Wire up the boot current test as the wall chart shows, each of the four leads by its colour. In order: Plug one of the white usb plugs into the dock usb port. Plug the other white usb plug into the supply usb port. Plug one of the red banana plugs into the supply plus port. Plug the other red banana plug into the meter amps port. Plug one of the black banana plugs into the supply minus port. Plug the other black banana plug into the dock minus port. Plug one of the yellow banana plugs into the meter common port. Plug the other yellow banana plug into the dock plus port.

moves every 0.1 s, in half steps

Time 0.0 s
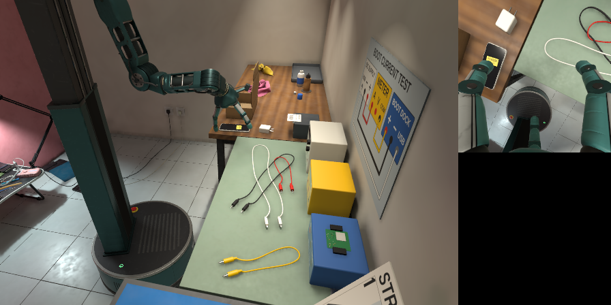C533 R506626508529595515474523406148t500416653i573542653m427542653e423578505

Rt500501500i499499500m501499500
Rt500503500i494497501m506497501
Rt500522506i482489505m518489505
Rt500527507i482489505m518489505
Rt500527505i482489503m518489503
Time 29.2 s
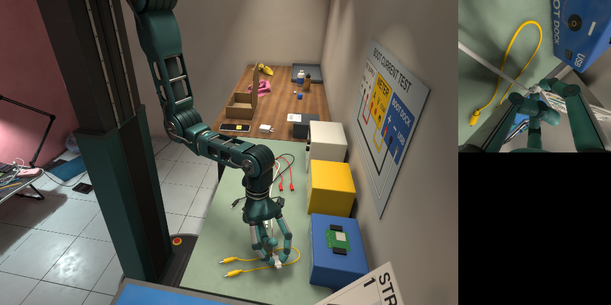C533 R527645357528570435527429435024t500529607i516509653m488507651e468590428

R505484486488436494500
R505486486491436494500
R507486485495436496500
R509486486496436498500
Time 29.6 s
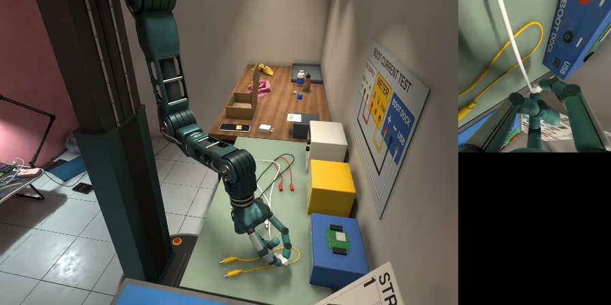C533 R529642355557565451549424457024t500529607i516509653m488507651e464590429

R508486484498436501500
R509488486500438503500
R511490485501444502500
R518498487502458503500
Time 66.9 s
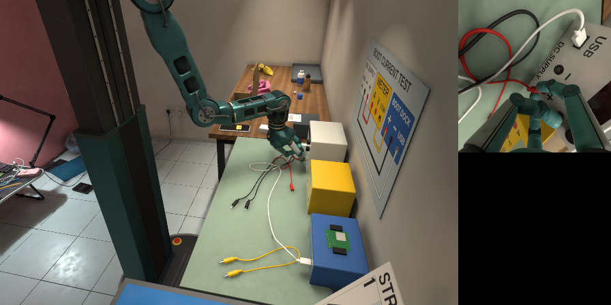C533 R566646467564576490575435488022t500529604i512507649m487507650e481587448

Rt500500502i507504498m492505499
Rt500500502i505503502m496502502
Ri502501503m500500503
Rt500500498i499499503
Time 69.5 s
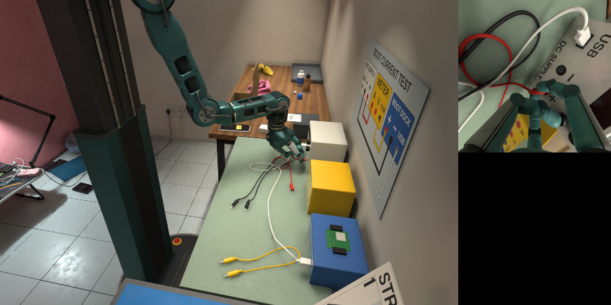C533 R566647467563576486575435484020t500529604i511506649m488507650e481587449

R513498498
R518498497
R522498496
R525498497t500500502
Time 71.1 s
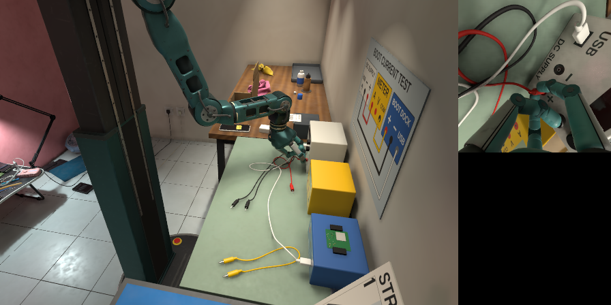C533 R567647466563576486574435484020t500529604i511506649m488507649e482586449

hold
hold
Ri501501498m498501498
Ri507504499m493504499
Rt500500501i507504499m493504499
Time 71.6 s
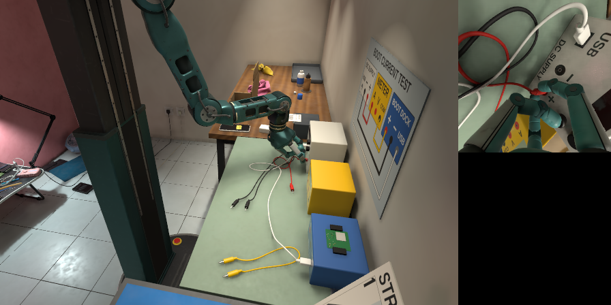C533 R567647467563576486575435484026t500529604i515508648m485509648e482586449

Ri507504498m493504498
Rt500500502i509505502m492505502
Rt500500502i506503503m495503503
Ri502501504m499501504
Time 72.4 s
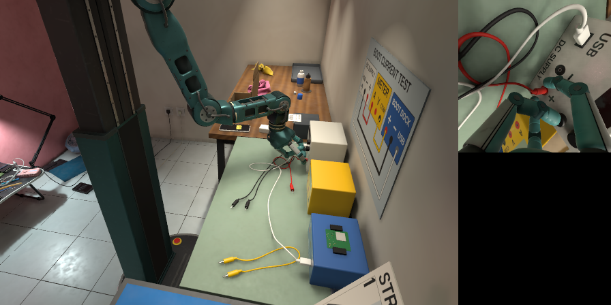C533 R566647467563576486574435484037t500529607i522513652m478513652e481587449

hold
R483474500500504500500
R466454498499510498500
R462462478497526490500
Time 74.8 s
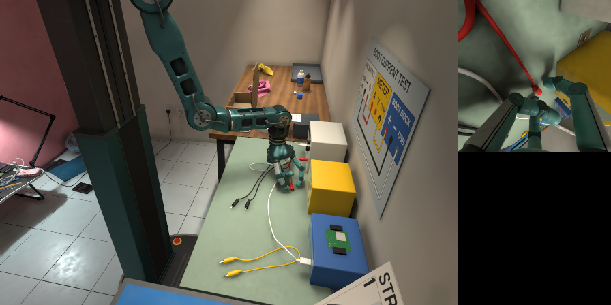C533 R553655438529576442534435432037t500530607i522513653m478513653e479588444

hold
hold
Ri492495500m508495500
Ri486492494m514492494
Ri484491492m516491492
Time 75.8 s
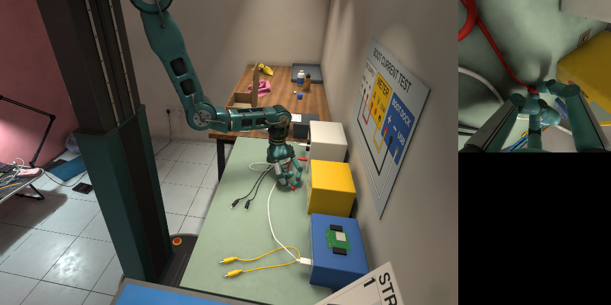C533 R553655438529576442534436432020t500529606i510506648m489507649e479588444

Rt500499497
hold
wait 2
R500470500499496498500
R497442500498486497500
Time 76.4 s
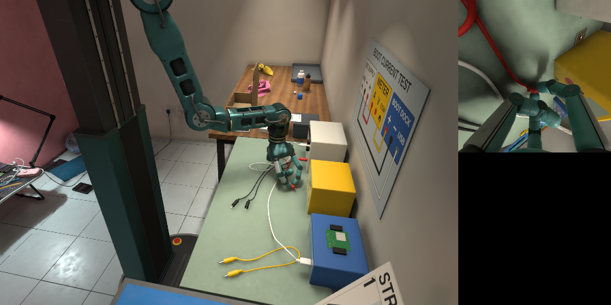C533 R553651438531576443535435433019t500528604i510506648m489507649e478588444

R493442498495468496500
R485462493493452498500
R484474492493442498500
R486476491495438496500
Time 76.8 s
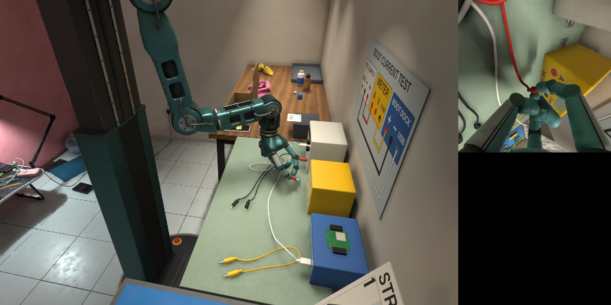C533 R551643437550573454554432451019t500528604i510506648m489507649e468590442

R487476489499438498500
R489476491501438502500
R490476493502442506500
R494480492500446507500
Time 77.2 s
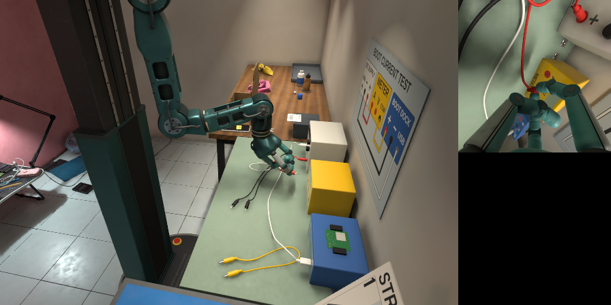C533 R549638436563575480571434477019t500529604i510506648m489507649e459591439

R507490492499460506500
R517498493501474504500
R516502495
hold
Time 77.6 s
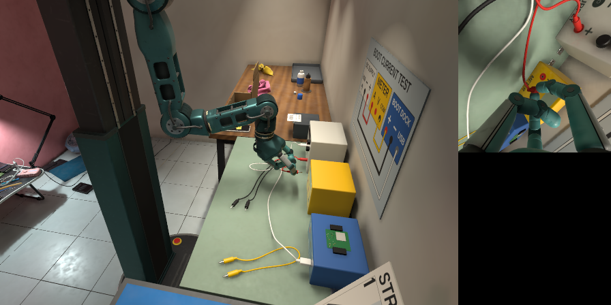C533 R551637435564576491576436489019t500528604i510506648m489507649e462591439

hold
hold
R506520505
R516540508499502498500
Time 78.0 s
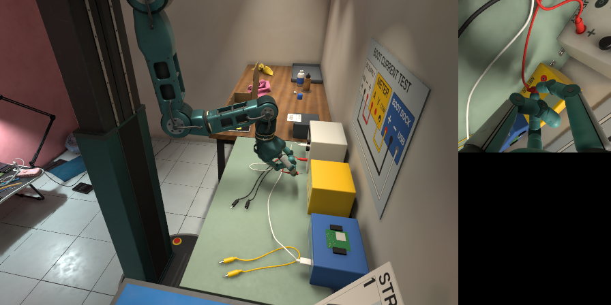C533 R552640436564576490575435488019t500528604i510506648m489507649e462591439

R523544508
R525534504
R520518503500502500500
R512506499
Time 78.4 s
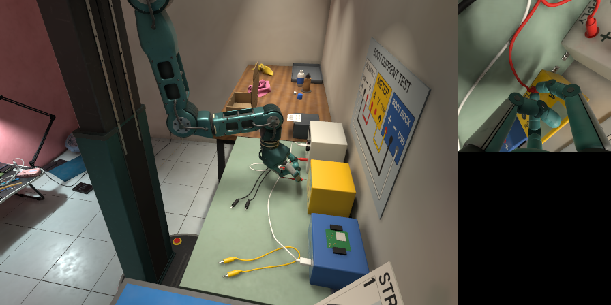C533 R556646436564576489575435488019t500529604i510506648m489507649e466590439

R509500499
R508500497
R509500499
R509500499
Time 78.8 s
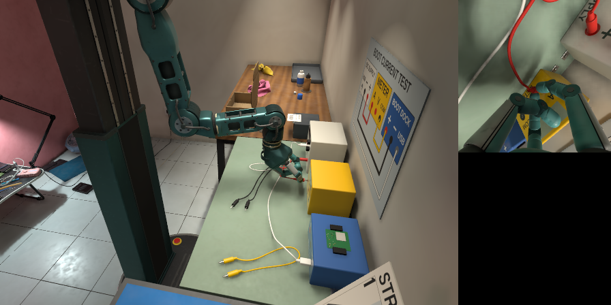C533 R558646436564576489575435487019t500528604i510506648m489507649e468590439

hold
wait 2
R506498501
R509498499
R512500499
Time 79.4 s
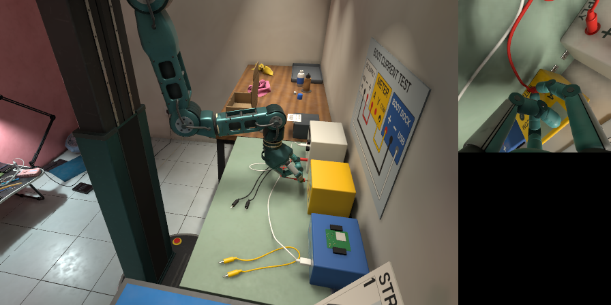C533 R558646436564576489575435487019t500529604i510506648m489507649e469590439

R512500499
R512498499
R510500500
hold
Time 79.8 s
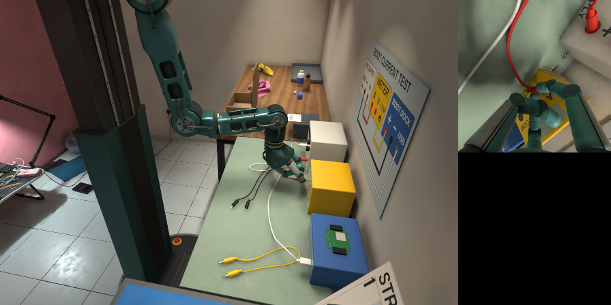C533 R559646435564576489575435487019t500528604i510506648m489507649e470590439

hold
Ri502501498m498501498
R509500499i507504499m493504499
R507500500i507504499m493504499
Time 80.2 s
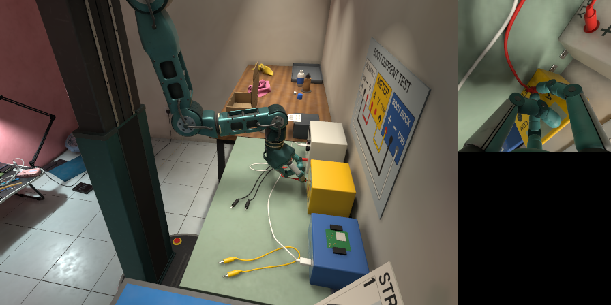C533 R560646435564576489575435488021t500528604i511507646m487507647e470590439

Rt500501501i508505500m491505500
Ri505503504m496502503
Rt500501502i500500503m501500503
Rt500500502i497498503m504498503
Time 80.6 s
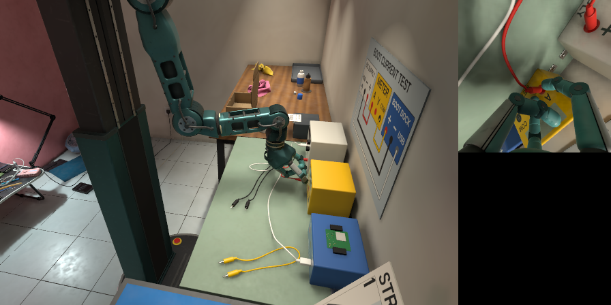C533 R560646435564576489575435488033t500529605i519511649m480512650e471590439

Ri498499503m503498503
Rm501499502
hold
hold
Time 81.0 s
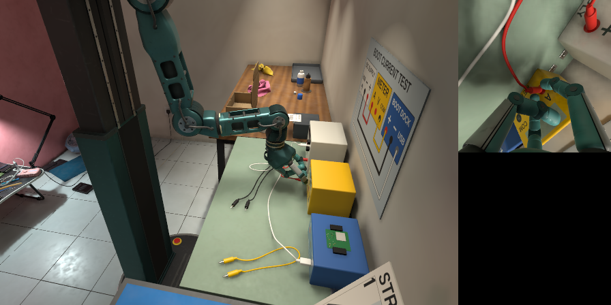C533 R560646435564576489575435488030t500529607i517510652m483510653e470590439

R493504500500504500500
R487506502501508502500
R490506503501508502500
hold
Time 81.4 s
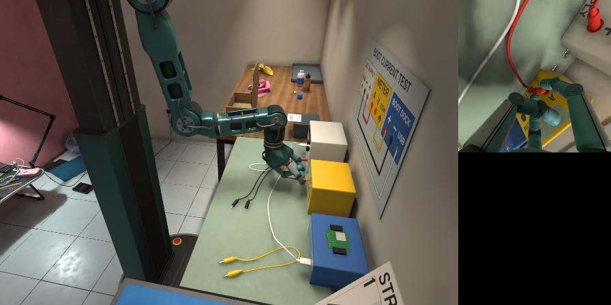C533 R559647436563576486575436484030t500529607i517510652m483510653e469590439

hold
hold
Ri492495500m508495500
Ri484491491m516491491
Ri484491491m516491491
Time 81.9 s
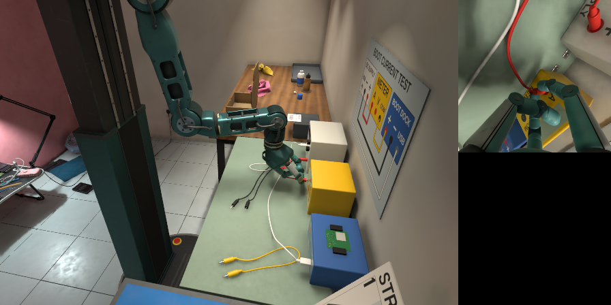C533 R559647436563576486575435484021t500529607i512507651m488507651e469590439

Ri484491490m516491490
Ri485491490m515491490
hold
Rt500500498
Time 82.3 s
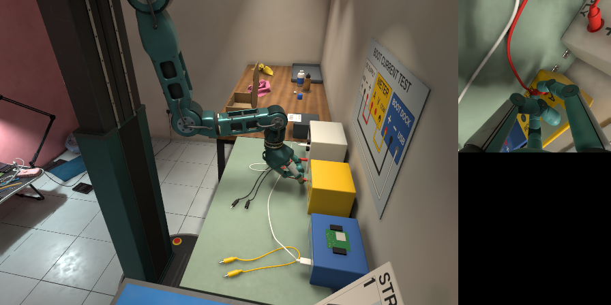C533 R559647436563576486575436484020t500529606i511506650m489507651e470590439

hold
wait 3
R503498500
R509498499
R513498498
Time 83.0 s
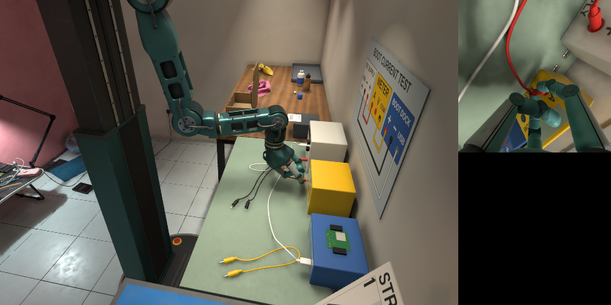C533 R559647436563577486575436484020t500529605i511506650m489507650e470590439

R518498497
R522498496
R524498495
R528496494t500500499
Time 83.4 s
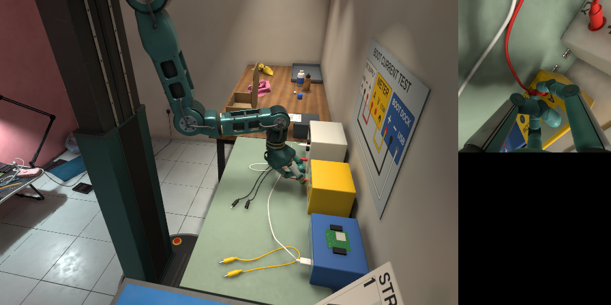C533 R560648435562577487576437484020t500529605i511506649m489506650e472589439

R531496495
hold
Rt500500501
Rt500500502
Rt500500502
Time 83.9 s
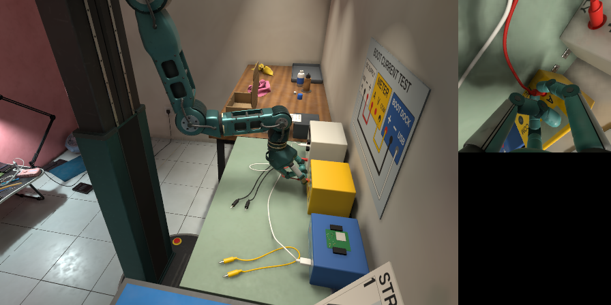C533 R561648435562577487576437484020t500529605i511506649m489506649e473589439

hold
R515494497
R507494500
R500496500
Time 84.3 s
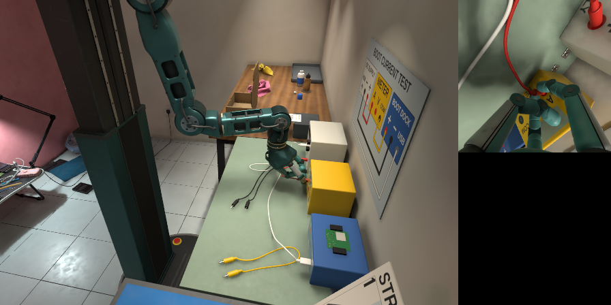C533 R561648435562577486575436484020t500529606i511506650m489506650e473589439

R496496501
R496496501
hold
hold
Ri507504499m493504499
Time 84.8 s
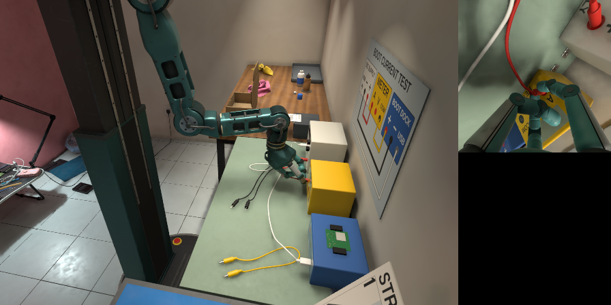C533 R561647435563577486575436484020t500529606i511507650m489507650e471590439

hold
Ri507504499m493504499
Ri509505500m491505500
Rt500500498i507504502m493504502
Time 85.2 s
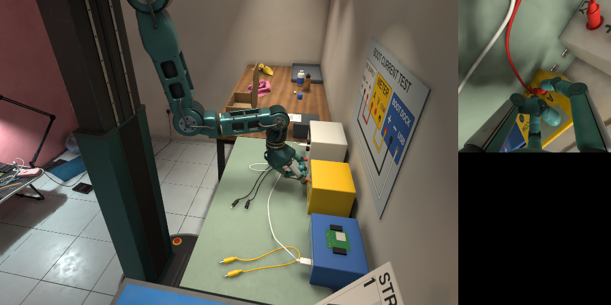C533 R560647435563576486575436484032t500529606i519511649m481511649e471590439

Ri504502503m496502503
Ri500500503m500500503
hold
hold
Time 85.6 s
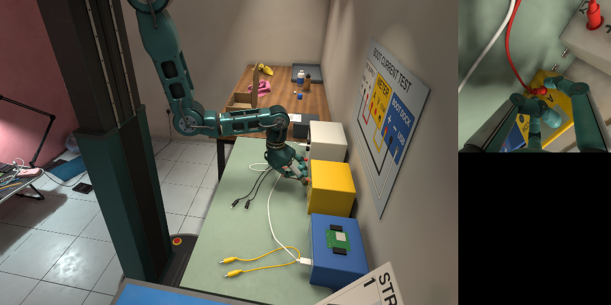C533 R560647435563576486575436484037t500529604i522513652m478513652e471590439

Rt500500501
hold
Rt500500502
R496496501
R478474504499504498500
R458454503499510498500
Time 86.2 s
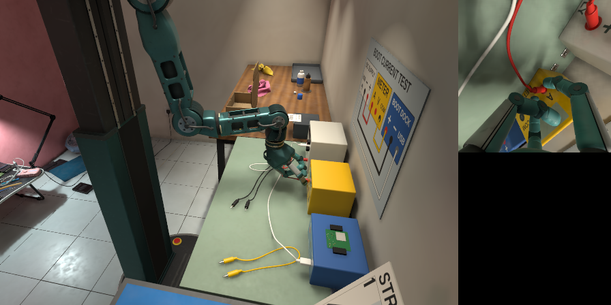C533 R559645436563576486574435483037t500529606i522513652m478513652e469590439

R446464497498530494500
R446486487497548492500
R447502482496560491500
R449504480496562491500
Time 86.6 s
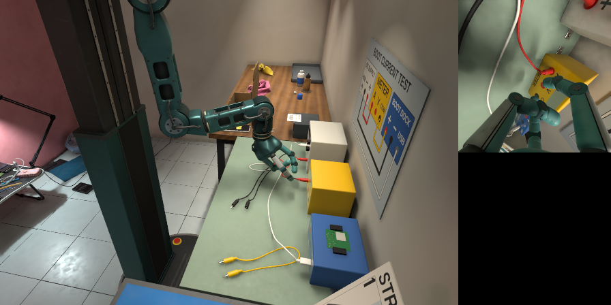C533 R548641433559573466564432464037t500529606i522513652m478513652e459591439

R449504480495564494500
R450504479496564495500
R449504478498564497500
R451504477499564498500
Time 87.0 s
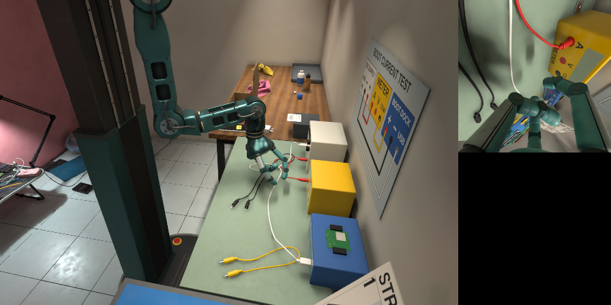C533 R537641429541570441539428443037t500529606i522513652m478513652e455591439

R451502477501564502500
R454502477504564502500
R452502475507564502500
R452502475508562501500
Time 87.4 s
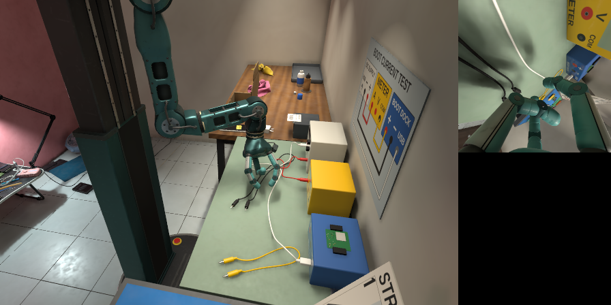C533 R526642424511571431511430429037t500529606i522513652m478513652e457591439

R454500474508560501500
R458502476509556499500
R469506481507544500500
R478512486504530499500
